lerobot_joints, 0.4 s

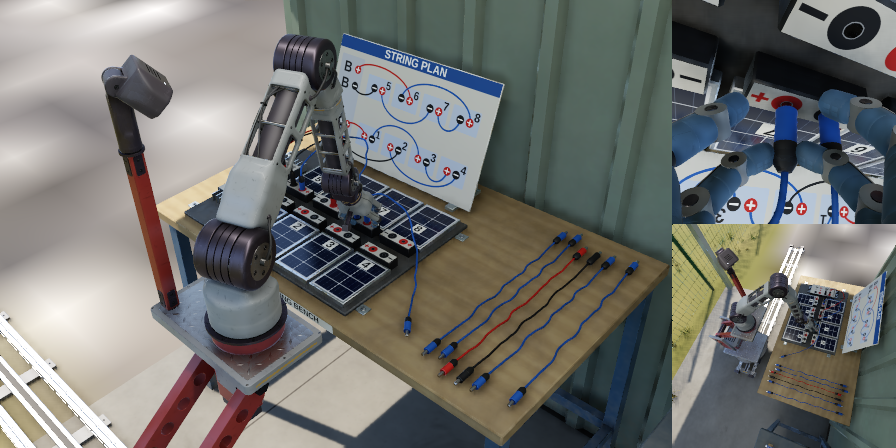R joints -18 45 123 -5 -23 -93, 782 193 77, 53 21 -82, -43 90 -5, 43, tips 18 -29 147, 18 30 147, -18 14 145, -18 -14 144. Torso joints 513. Camera -415 -1007 1267, 55 60 -58, 71 -70 -6
{"j1.pos": -18.2, "j2.pos": 45.5, "j3.pos": 122.5, "j4.pos": -5.2, "j5.pos": -23.0, "j6.pos": -92.9, "grip.pos": 34, "thumb_x.pos": 18.4, "thumb_y.pos": -29.3, "thumb_z.pos": 146.8, "index_x.pos": 18.4, "index_y.pos": 30.0, "index_z.pos": 146.9, "middle_x.pos": -18.4, "middle_y.pos": 14.3, "middle_z.pos": 144.7, "ring_x.pos": -18.4, "ring_y.pos": -13.5, "ring_z.pos": 143.8, "t1.pos": 513.0}

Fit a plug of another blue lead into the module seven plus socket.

{"j1.pos": -18.2, "j2.pos": 45.8, "j3.pos": 122.3, "j4.pos": -5.1, "j5.pos": -22.6, "j6.pos": -93.0, "grip.pos": 34, "thumb_x.pos": 18.4, "thumb_y.pos": -29.2, "thumb_z.pos": 146.7, "index_x.pos": 18.4, "index_y.pos": 29.9, "index_z.pos": 146.6, "middle_x.pos": -18.4, "middle_y.pos": 26.6, "middle_z.pos": 142.0, "ring_x.pos": -18.4, "ring_y.pos": -26.0, "ring_z.pos": 141.1, "t1.pos": 512.9}
